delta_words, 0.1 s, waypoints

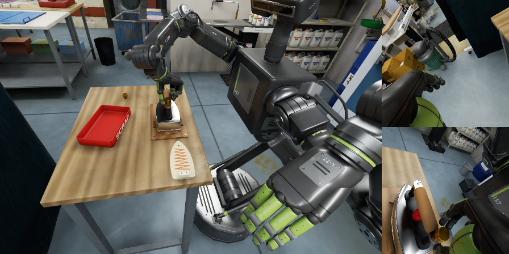R -63 392 617, 0 100 1, 60 0 80, 32, tips 15 23 125, 24 70 126, 6 70 126, -10 40 66, -21 39 59. L 164 308 153, -1 100 0, 89 1 45, 96, tips 15 12 123, 21 -106 124, 4 -106 125, -13 -107 122, -28 -104 102. Base. Camera 1406, 4 65 76, 100 -6 0

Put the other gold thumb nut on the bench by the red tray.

R right 0 cw 16 open 1t501500500i500501500m500500500r500500500l501500499 L away 1 tipaway 0 B500500500
